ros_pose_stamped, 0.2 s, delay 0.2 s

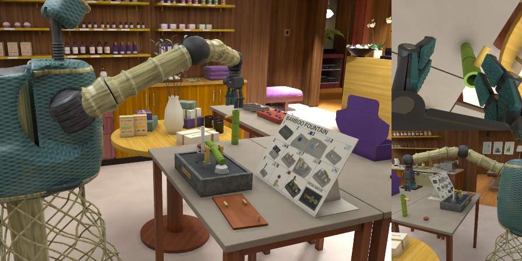R 910 109 244, 2 1 -100, -8 100 1, 68. Base. Camera -35 -1578 606, 38 89 -26, 92 -39 0
pose: {position: {x: 0.9100, y: 0.1086, z: 0.2436}, orientation: {x: -0.042, y: 0.999, z: 0.004, w: 0.010}}
gripper: {position: 0.0675}
base: {forward: 0.0000, left: 0.0000, turn_left: 0.000}

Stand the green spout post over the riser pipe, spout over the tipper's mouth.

pose: {position: {x: 0.9470, y: 0.1616, z: 0.2452}, orientation: {x: 0.044, y: 0.999, z: 0.004, w: -0.001}}
gripper: {position: 0.0671}
